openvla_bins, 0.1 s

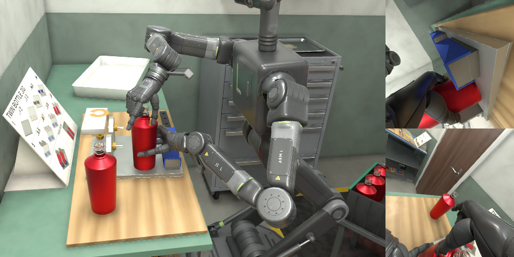R -156 -15 1183, -16 94 30, -54 17 -83, 65, tips 19 -5 124, 15 106 124, 6 44 74, -10 40 66, -22 39 59. L -169 67 1295, -96 26 4, 8 42 -90, 69, tips 12 -4 125, 22 -90 128, 4 -87 126, -12 -89 122, -28 -105 101. Base. Camera 762, 5 -89 -46

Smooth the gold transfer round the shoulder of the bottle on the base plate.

128 127 129 128 128 128 202 129 128 128 128 128 128 128 128 128 128 128 128 128 128 128 128 128 128 128 128 128 145 128 128 128 128 128 128 128 128 128 128 128 128 128 128 128 128 128 128
